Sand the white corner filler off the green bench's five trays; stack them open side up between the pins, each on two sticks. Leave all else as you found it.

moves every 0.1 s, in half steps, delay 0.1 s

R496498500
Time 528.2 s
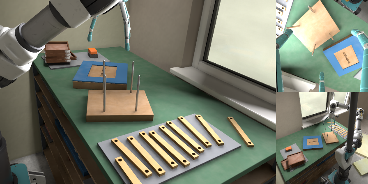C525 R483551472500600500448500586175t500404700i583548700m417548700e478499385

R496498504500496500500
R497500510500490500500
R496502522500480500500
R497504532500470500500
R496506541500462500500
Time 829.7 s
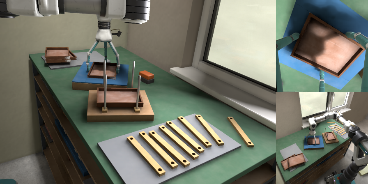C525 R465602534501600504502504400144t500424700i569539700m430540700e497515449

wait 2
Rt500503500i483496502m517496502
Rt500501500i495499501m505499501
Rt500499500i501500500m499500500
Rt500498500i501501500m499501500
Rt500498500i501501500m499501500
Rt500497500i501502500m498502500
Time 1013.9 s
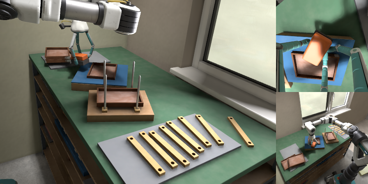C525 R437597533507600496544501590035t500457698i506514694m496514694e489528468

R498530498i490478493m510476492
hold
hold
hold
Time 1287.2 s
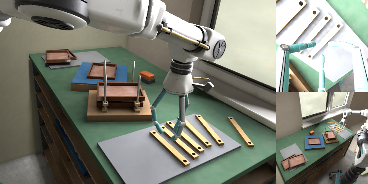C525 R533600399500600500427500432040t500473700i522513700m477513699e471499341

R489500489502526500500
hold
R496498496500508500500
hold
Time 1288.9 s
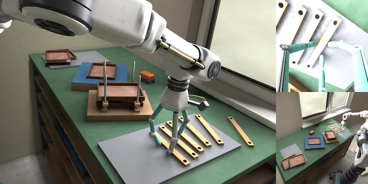C525 R533612398500600500416500446040t500473700i522513700m477513699e472502342

hold
Rt500507500i495497500m505497500
Rt500512500i490494500m509495500
Rt500503500i499499500m501499500
Rt500505498i494496498m506497498
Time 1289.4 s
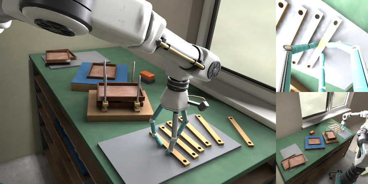C525 R533612398500600500416500446026t500480700i516510700m483511700e472502342

Rt500507497i493494497m507494497
Ri492495497m508495497
Rt500508498i494495498m505495499
Ri497495499m502495499
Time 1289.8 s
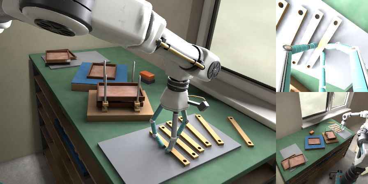C525 R533612398500600500416500446021t500481699i512510698m487510698e472502342

Rt500507498i496495499m504496499
hold
hold
R496484500
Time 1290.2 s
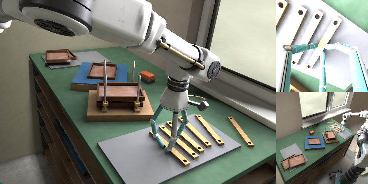C525 R533612398500600500416500446020t500481699i511509698m488510698e472502342

R496470500
R498452498
R498442498m502495499
R498442498
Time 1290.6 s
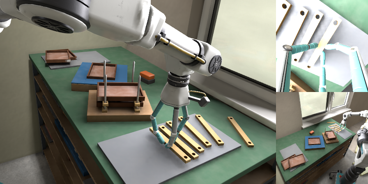C525 R533607398500600500416500446020t500481699i511509698m489510698e471500341

R496452500
R496470500
R498484500
hold
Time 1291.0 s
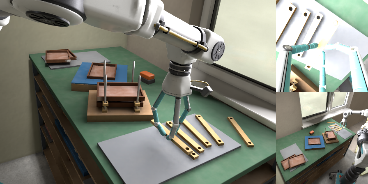C525 R533600398500600500416500446020t500481699i511509698m489509698e470498340

hold
hold
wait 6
R496494502e504514500
R493490509502502500500e506520499
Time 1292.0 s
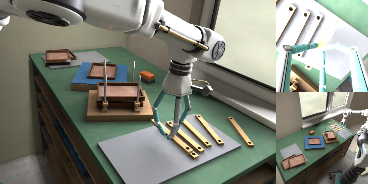C525 R533600398500600500416500446020t500481699i511509698m489509698e470498340

R489484517502502502500e506532495
R488478523502504504500e508538497
R485470529e512546501
R485462533500504504500e512552501
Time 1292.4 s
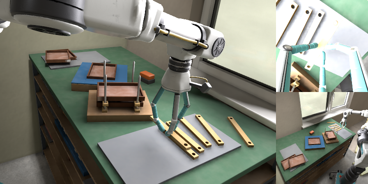C525 R531598401499600501415499447020t500481699i511509698m489509698e470501339

R485454535500506502500e512556501
R487448535500508500500e517558509
R487444533498508500500e515554509
R489442529498508498500e517552515
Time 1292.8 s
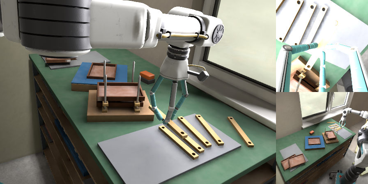C525 R529591406498600501413499450020t500481699i511509698m489509698e471510338

R490440525498510498500e518548516
R494444519498510498500e518542518
R495450514498508498500e513534515
R495460509498506498500e511524513
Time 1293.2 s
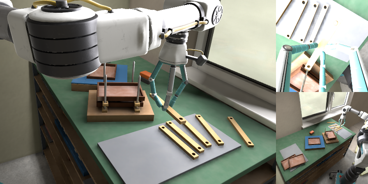C525 R528582410499600500411499455020t500481699i511509698m489509698e473518340

R497470506500504498500e509516511
R496482504500504498500
hold
hold
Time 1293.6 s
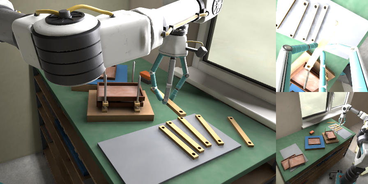C525 R528578412500600500410500457020t500481699i511509698m489509698e474521342

hold
R493482507500502500500
R490466519500504500500
R482446542500510500500
R475434562500514500500
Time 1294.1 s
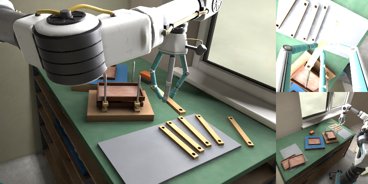C525 R528576413500600500409500458020t500481699i511509698m489509698e475521343

R468436587500516500500
R461448606500518500500
R456466618500518500500
R455482625500520500500
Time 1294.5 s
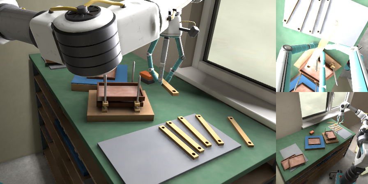C525 R524566425500600500406500466020t500481699i511509698m489509698e481519351

R453492625500518500500
R453496625500518500500
R454496619502516500500
R460498608502516500500
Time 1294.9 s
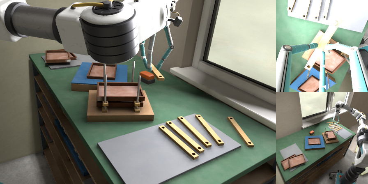C525 R517564446500600499403500477020t500481699i511509698m489509698e489518366

R468498585502512500500
R475496562502510500500
R485496535
R491496517
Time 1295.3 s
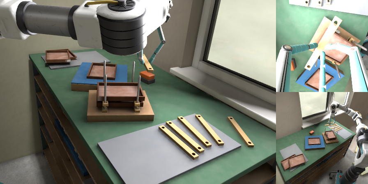C525 R512564462500600500401500484020t500481699i511509698m489509698e493518379

hold
hold
hold
R480504496
R465514493
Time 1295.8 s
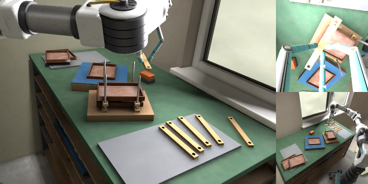C525 R511564464500600501401500485020t500481699i511509698m489509698e493518381

R455524492500498500500
R459530492
R471532495
R484530495
